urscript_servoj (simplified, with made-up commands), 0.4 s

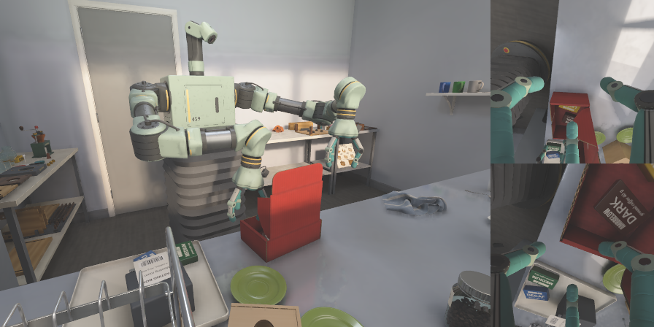R joints 73 11 -85 89 117 -126 128, 475 -32 890, -4 -16 -99, 99 -12 -2, 80, tips 0 -48 146, 41 24 146, -41 24 146. L joints 66 51 -50 95 134 -139 -53, 505 337 1003, -1 -9 -100, 81 58 -6, 85, tips 0 50 147, 44 -25 146, -43 -25 147. Torso joints 408. Base. Camera 1069 -345 1238, -84 46 -27, 48 87 -2
right: servoj([1.2720, 0.1996, -1.4830, 1.5585, 2.0501, -2.1908, 2.2294])
right: rq_move(112)
right: set_thumb([0.000, -0.048, 0.146])
right: set_index([0.041, 0.024, 0.146])
right: set_middle([-0.041, 0.024, 0.146])
left: servoj([1.1477, 0.8932, -0.8778, 1.6621, 2.3359, -2.4272, -0.9301])
left: rq_move(103)
left: set_thumb([0.000, 0.050, 0.147])
left: set_index([0.044, -0.025, 0.146])
left: set_middle([-0.043, -0.025, 0.147])
set_torso([0.408])
set_base([0.000, 0.000, 0.0000])

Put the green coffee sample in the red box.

right: servoj([1.1922, 0.4530, -1.3971, 1.9234, 2.0071, -2.1979, 1.9565])
right: rq_move(110)
right: set_index([0.042, 0.024, 0.146])
right: set_middle([-0.042, 0.024, 0.146])
left: servoj([1.1464, 0.8919, -0.8769, 1.6594, 2.3341, -2.4275, -0.9320])
left: set_index([0.045, -0.026, 0.146])
set_base([0.000, 0.000, -0.0002])
